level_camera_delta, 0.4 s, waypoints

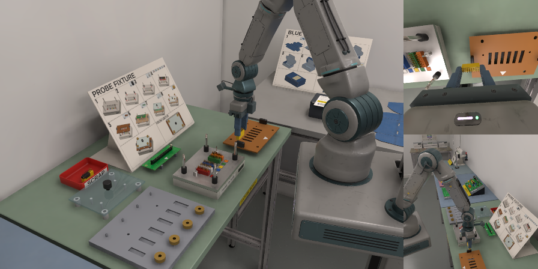R 140 630 1176, -1 100 0, 49 0 87, 43. Base. Camera 725, 0 48 88, 100 0 0

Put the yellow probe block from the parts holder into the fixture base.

R445443426500433499487 B500500500
